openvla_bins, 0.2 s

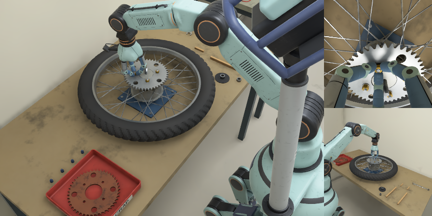R -108 -142 1373, 10 64 76, 64 -63 44, 9, tips 0 -12 146, 11 7 146, -10 7 147. Base. Camera 1083, -1 -66 -75

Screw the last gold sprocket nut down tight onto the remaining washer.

128 128 128 137 184 195 0 128 128 128 128 128 128 128 128 128 128 128 128
